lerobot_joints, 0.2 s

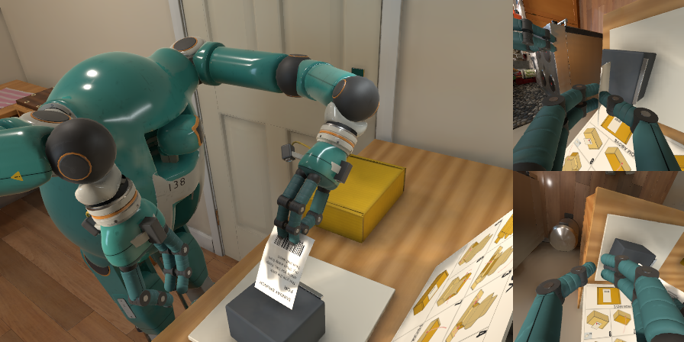R joints 89 110 -65 119 112 -78 -60, 384 -374 1068, 17 14 -97, -4 99 14, 6, tips 0 -12 146, 12 11 147, -12 11 146. L joints 102 15 -58 51 117 -72 -54, 500 -210 1074, -22 -69 -69, 20 66 -73, 0, tips 0 8 144, 12 -6 146, -12 -5 146. Torso joints 468. Base. Camera 719 -694 1503, -42 75 -51, 89 44 -9
{"right_j1.pos": 88.7, "right_j2.pos": 109.5, "right_j3.pos": -65.2, "right_j4.pos": 119.1, "right_j5.pos": 112.2, "right_j6.pos": -78.5, "right_j7.pos": -59.6, "right_grip.pos": 5, "right_thumb_x.pos": 0.0, "right_thumb_y.pos": -12.2, "right_thumb_z.pos": 145.5, "right_index_x.pos": 11.5, "right_index_y.pos": 11.3, "right_index_z.pos": 146.9, "right_middle_x.pos": -11.5, "right_middle_y.pos": 10.5, "right_middle_z.pos": 146.4, "left_j1.pos": 102.1, "left_j2.pos": 15.2, "left_j3.pos": -58.3, "left_j4.pos": 51.0, "left_j5.pos": 116.8, "left_j6.pos": -72.2, "left_j7.pos": -54.2, "left_grip.pos": 0, "left_thumb_x.pos": 0.0, "left_thumb_y.pos": 7.5, "left_thumb_z.pos": 144.1, "left_index_x.pos": 11.5, "left_index_y.pos": -5.9, "left_index_z.pos": 145.6, "left_middle_x.pos": -11.5, "left_middle_y.pos": -5.2, "left_middle_z.pos": 145.9, "t1.pos": 467.8, "forward.pos": 0.0, "left.pos": 0.0, "turn_left.pos": 0.0}

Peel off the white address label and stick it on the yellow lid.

{"right_j1.pos": 88.9, "right_j2.pos": 107.9, "right_j3.pos": -64.7, "right_j4.pos": 119.9, "right_j5.pos": 111.5, "right_j6.pos": -78.5, "right_j7.pos": -57.0, "right_grip.pos": 5, "right_thumb_x.pos": 0.0, "right_thumb_y.pos": -11.8, "right_thumb_z.pos": 145.9, "right_index_x.pos": 11.5, "right_index_y.pos": 11.3, "right_index_z.pos": 147.1, "right_middle_x.pos": -11.5, "right_middle_y.pos": 10.9, "right_middle_z.pos": 146.5, "left_j1.pos": 102.9, "left_j2.pos": 21.9, "left_j3.pos": -60.0, "left_j4.pos": 60.4, "left_j5.pos": 114.6, "left_j6.pos": -71.0, "left_j7.pos": -41.0, "left_grip.pos": 0, "left_thumb_x.pos": 0.0, "left_thumb_y.pos": -0.2, "left_thumb_z.pos": 140.3, "left_index_x.pos": 11.5, "left_index_y.pos": 0.7, "left_index_z.pos": 142.4, "left_middle_x.pos": -11.5, "left_middle_y.pos": 1.6, "left_middle_z.pos": 142.9, "t1.pos": 467.7, "forward.pos": 0.0, "left.pos": -0.1, "turn_left.pos": 0.0}
